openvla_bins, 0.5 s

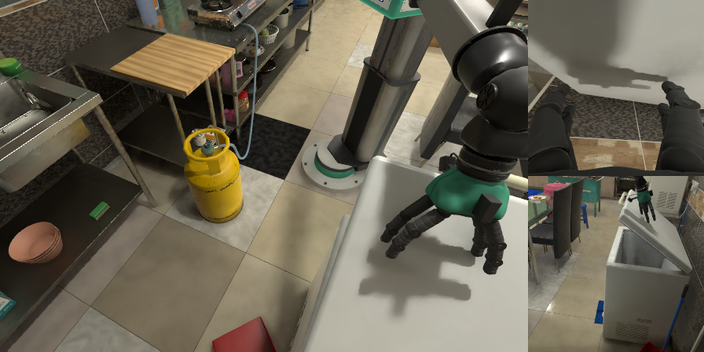R 284 123 430, -6 86 50, 99 13 -11, 126, tips 18 -74 147, 18 74 147, -18 74 147, -18 -74 147. Camera 1482, 0 -63 -78

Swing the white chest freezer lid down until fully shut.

128 149 155 129 129 126 255 128 128 128 128 128 128 128 128 128 128 128 128
